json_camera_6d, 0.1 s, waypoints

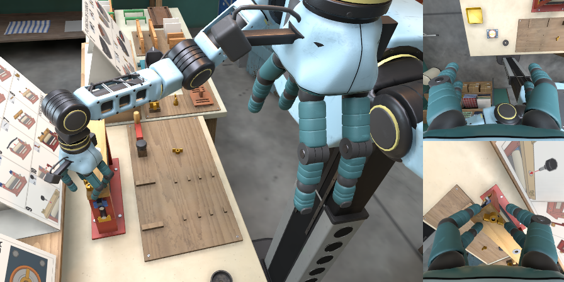R -288 103 765, -7 72 69, -93 -29 21, 40, tips 19 -28 131, 19 28 131, -19 28 131, -19 -28 131. L 82 0 323, -7 72 69, -22 -69 69, 112, tips 19 66 131, 19 -66 131, -19 -66 131, -19 66 131. Base. Camera 1636, 7 -72 -69
{"right": {"position": [-0.288, 0.103, 0.765], "rotation": [-0.352, 0.634, -0.689, -0.933, -0.294, 0.206], "gripper": 0.040, "thumb": [0.019, -0.028, 0.131], "index": [0.019, 0.028, 0.131], "middle": [-0.019, 0.028, 0.131], "ring": [-0.019, -0.028, 0.131]}, "left": {"position": [0.082, 0.000, 0.323], "rotation": [-0.973, 0.103, -0.206, -0.219, -0.690, 0.690], "gripper": 0.112, "thumb": [0.019, 0.066, 0.131], "index": [0.019, -0.066, 0.131], "middle": [-0.019, -0.066, 0.131], "ring": [-0.019, 0.066, 0.131]}, "base": [0.000, 0.000, 0.000]}

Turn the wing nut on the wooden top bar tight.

{"right": {"position": [-0.288, 0.103, 0.765], "rotation": [0.592, 0.593, -0.546, -0.802, 0.371, -0.468], "gripper": 0.040, "thumb": [0.019, -0.028, 0.131], "index": [0.019, 0.029, 0.131], "middle": [-0.019, 0.029, 0.131], "ring": [-0.019, -0.028, 0.131]}, "left": {"position": [0.082, 0.001, 0.322], "rotation": [-0.973, 0.102, -0.207, -0.219, -0.689, 0.691], "gripper": 0.112, "thumb": [0.019, 0.066, 0.131], "index": [0.019, -0.066, 0.131], "middle": [-0.019, -0.066, 0.131], "ring": [-0.019, 0.066, 0.131]}, "base": [0.000, 0.000, 0.001]}
